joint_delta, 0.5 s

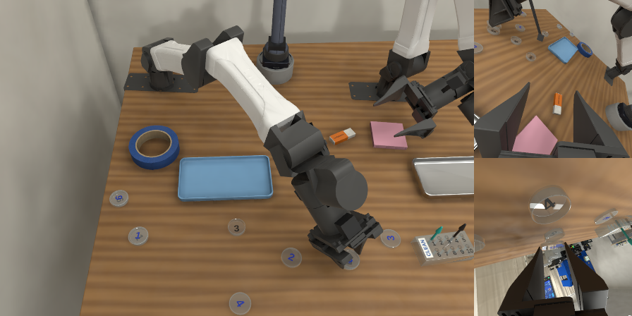R joints 39 63 39 32 81 8, 545 133 29, 45 56 -69, -62 75 21, 38. L joints -32 -11 150 60 26 89, 272 230 116, 36 -83 -42, -81 -50 31, 75. Camera 862 -50 702, -62 -4 -78, -6 100 0

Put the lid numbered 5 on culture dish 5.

R520493534464546480498
